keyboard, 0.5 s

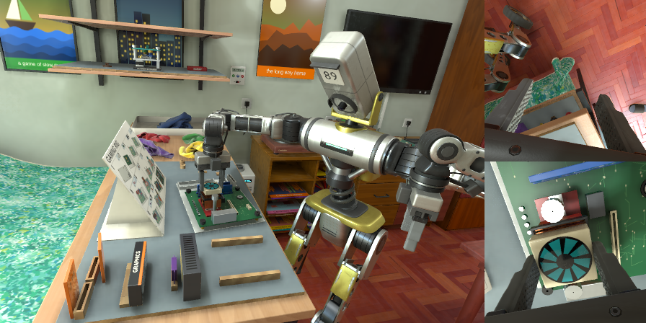R -73 437 866, 0 100 0, 92 0 38, 57. L 400 350 520, 0 100 0, -42 0 -91, 71. Base. Camera 558, 3 36 93, 100 -8 0

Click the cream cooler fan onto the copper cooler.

R> f8 s1 x10
